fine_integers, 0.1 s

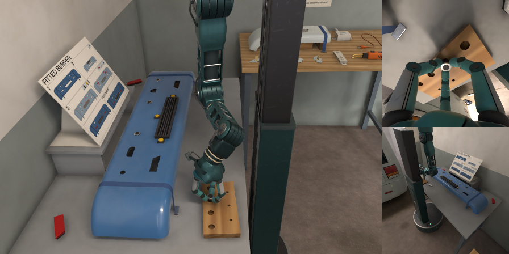R 91 212 41, -1 0 -100, -94 -34 0, 19, tips 0 -17 152, 16 9 152, -16 9 153. Base. Camera 42 989 845, 10 -82 -56, -99 -9 -6
9150,21174,4060,25695,-18058,-100,1889,0,-1653,15208,1625,938,15236,-1554,897,15250,0,0,0

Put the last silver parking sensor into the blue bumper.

9152,21173,4110,25698,-18058,-100,389,0,-861,14854,528,298,14677,-512,331,14736,8,-1,4
